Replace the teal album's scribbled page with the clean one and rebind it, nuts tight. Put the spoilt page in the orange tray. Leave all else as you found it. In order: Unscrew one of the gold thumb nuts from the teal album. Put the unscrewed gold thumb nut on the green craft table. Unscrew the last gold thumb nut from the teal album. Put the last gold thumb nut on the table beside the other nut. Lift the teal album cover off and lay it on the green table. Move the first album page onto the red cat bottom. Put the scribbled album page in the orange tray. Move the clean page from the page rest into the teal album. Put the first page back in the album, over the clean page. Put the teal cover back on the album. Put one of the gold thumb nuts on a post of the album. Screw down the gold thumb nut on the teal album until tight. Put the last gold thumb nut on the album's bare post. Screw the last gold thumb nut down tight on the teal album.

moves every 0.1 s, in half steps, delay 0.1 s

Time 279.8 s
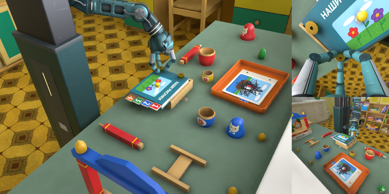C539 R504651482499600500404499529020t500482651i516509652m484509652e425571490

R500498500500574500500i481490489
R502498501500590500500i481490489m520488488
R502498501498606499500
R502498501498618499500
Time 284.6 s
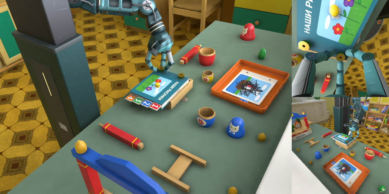C539 R504651482499600500425499567033t500475652i521512652m479512652e429572488

R503500499501438498500t500505500i495497500m504498500
R503500499499462497500t500502499i498499499m502499499
R498500499500496500500t500506498i492495496m509495496
R498500499500536500500t500511495i484491491m516491491
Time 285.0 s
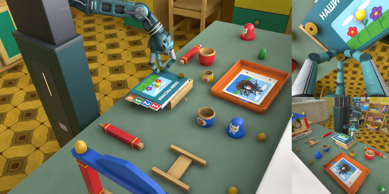C539 R504651482500600500404500529024t500480652i518510653m482510653e425571490

R498500499500562500500t500516492i479488487m521488487
R500500500500578500500i481489488
R500500500499594502500t500514493i482489490m519489489
R502498501497610501500t500512494i484491491m517490490
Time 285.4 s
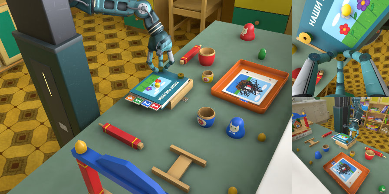C539 R504651482500600500421499561020t500482651i516509651m484509651e428572489

R502498501498618499500t500514493i482489489m520489488
R502498501500618500500i481489489
R502498501500618500500
R502498501499618502500
